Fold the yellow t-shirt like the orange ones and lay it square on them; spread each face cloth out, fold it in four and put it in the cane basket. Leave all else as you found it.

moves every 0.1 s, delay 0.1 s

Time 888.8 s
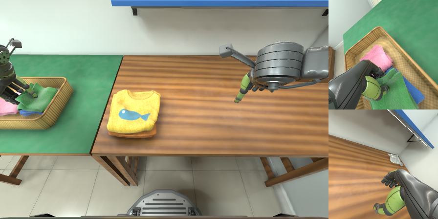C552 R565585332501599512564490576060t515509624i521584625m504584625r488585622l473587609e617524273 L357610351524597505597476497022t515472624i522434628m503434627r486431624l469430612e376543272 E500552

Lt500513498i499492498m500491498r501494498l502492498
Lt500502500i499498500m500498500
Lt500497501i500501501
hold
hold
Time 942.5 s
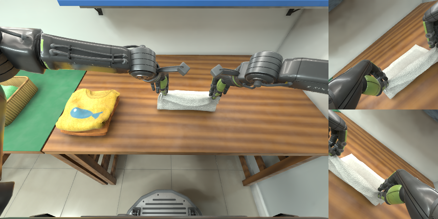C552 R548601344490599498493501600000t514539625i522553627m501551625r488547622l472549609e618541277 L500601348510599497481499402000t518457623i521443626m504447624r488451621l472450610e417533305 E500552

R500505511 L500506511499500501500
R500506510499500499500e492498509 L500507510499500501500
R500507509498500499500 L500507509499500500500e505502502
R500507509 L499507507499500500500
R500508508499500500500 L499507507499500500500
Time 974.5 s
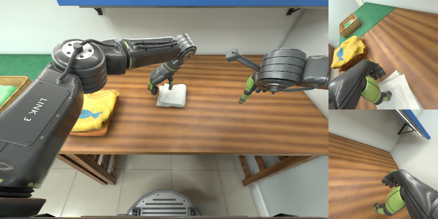C552 R572589334501599512564490576060t515509624i521585625m504585625r487585622l472587609e620532271 L498610364518598506598483488048t515485624i521422626m504422625r488421622l472419609e455546311 E500552

hold
L499502499
L499507500
L499511500
L500512500
L500511499
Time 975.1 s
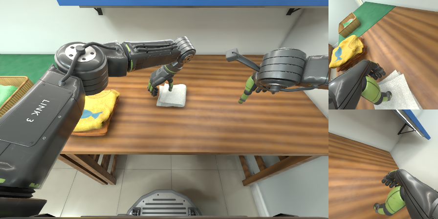C552 R571589334501599512564490576060t515509624i521585625m504585625r487585622l472587609e620532271 L498613364518598506598483488048t515485624i521422626m504422625r488421622l472419609e456548311 E500552

R499499499 L500510499
L499508500
L499507499
L500505499
hold
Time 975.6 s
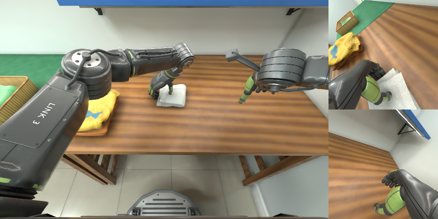C552 R571589334501599512564490576060t515509624i521585625m504585625r487585622l472587609e620532271 L498618364518598507598483488048t514485624i521422626m504422625r488421622l472419609e457551311 E500552

L500502499t501499500m500499501
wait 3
Lm500499502
Lt502499500
hold
hold
Lm500498501
hold
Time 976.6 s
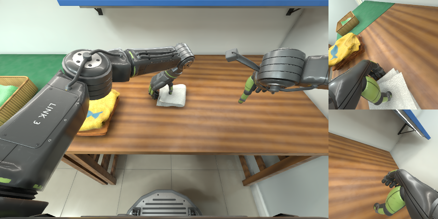C552 R572589335501599512564490576060t515509624i521585625m504585625r487585622l472587609e620532271 L498618365517598507598483488048t515485624i521422626m504422625r488421622l472419609e457551311 E500552

hold
L500502499t500495500i500505500m500505500r500505500l500507500
L501502498
L502502498t500495500i500505500m500505500r500505500l500506500
L502501498t500495500i500506500m500505500r500506500l500506500
L502501498i500506500m500505500r500506500l500506500
Lt500496500i500506500m500505500r500506500l500505500
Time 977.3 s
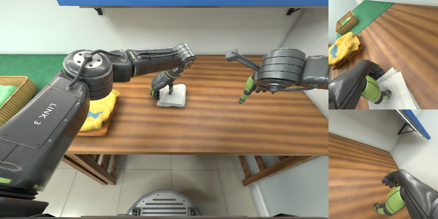C552 R571589335501599512564490576060t515509624i521585625m504585625r487585622l472587609e620532271 L499619364518598507598483488035t515481624i521430626m504430625r488430622l472430609e458551311 E500552

L501501499t500495500i500506500m500505500r500506500l500505500
L502501499t500495500i500506500m500505500r500506500l500505500
L502501498t500494500i500506500m500505500r500506500l500505500
L502501498t501494500i500506500m500505500r500506500l500505500
L502502498t500494500i500507500m500505500r500506499l500504500
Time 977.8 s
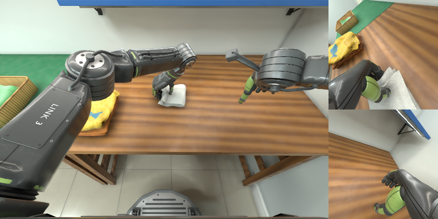C552 R571589335501599512564490576060t515509624i521585625m504585625r487585622l472587609e620532271 L501618364518598507598483488025t515477625i521438626m504436625r488437622l472437609e459551311 E500552

L502502498t500493500i500507500m500506500r500506499l500505500
L502501499t500493500i500508499m500506500r500506500l500504500
L502501498t500498499i500509498m500506499r500505500l500505500
L502502498i500510498m500507499r500505500l500505500
Li500504499m500507499r500506499l500505500
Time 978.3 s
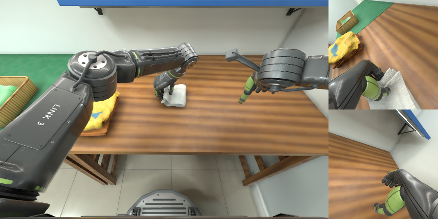C552 R572589335501599512564490576060t515509624i521585625m504585625r487585622l472587609e620532271 L502618364518598507598483488017t514475625i521444627m504443626r488445622l472444609e460551310 E500552

Lm500506500r500506500l500505500
Lm500507499r500506500l500505500
Lm500507499
Lt502479496i499512496m501506497
Lt504464488i498521492m501509494
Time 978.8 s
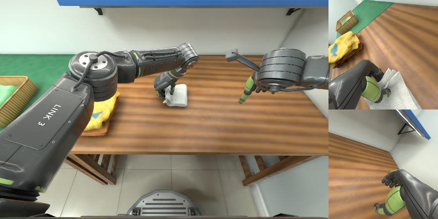C552 R572589335501599512564490576060t515509624i521585625m504585625r487585622l472587609e620532271 L502618364518598507598483488016t515478625i521445626m503449627r487452622l472451609e460552310 E500552

Lt506452479i497527487m502513492r500501499
hold
Lt506454479i498525488m503514493
Li497526487m504515493
Lt506454478i497527486
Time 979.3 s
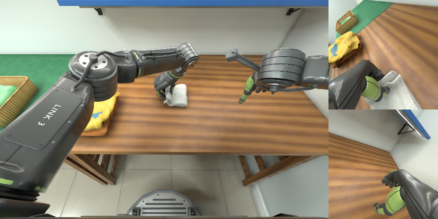C552 R571589335501599512564490576060t515509624i521585625m504585625r487585622l472587609e620532271 L502618364518598507598483488009t514473625i521449626m502449626r487451622l472451609e460551310 E500552

Lt506453478m502517492
L499499499500500500500
L499497499
L500496498
Re501500499 L500491497t507452477e501504500
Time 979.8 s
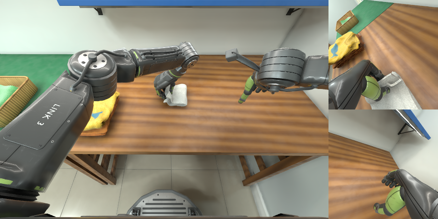C552 R571589335501599512564490576060t515509624i521585625m504585625r487585622l472587609e620532271 L502617364519598507598482488008t514473625i521450625m504449628r487451622l472451609e460551310 E500552

L501485496499499500500e501504501
L500483496e498501500
L500482496500500500500e498497500
L499482495
L500482494
